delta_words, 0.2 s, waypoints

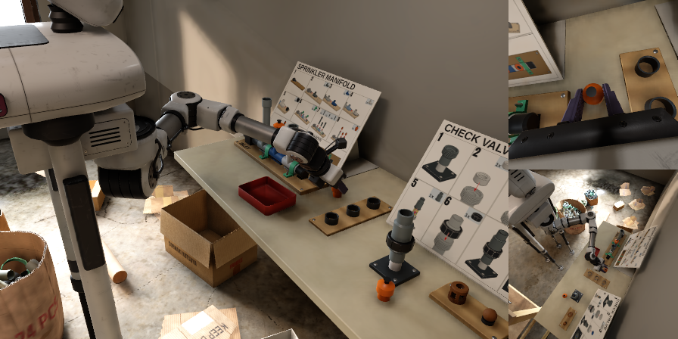R 250 631 1088, 54 74 40, 59 1 -81, 34. Base. Camera 664, 1 47 88, 100 -1 0

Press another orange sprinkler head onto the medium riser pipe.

R right 0 close 10 B500500500
